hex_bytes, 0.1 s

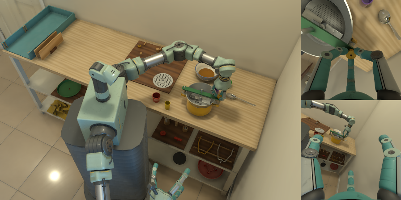R 75 1025 440, 47 10 87, 88 4 -48, 142, tips 0 -82 147, 71 41 147, -71 41 147. L 379 1264 1033, 0 100 0, 74 0 67, 19, tips 0 17 146, 14 -8 146, -17 -10 146. Base. Camera 1421, -1 78 62, 100 2 0

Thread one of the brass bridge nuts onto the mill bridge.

8008008008008008000008008008008008008008008008008018057FF8017FFA86F7580080E8028157FE80D7FF7EE805800800800
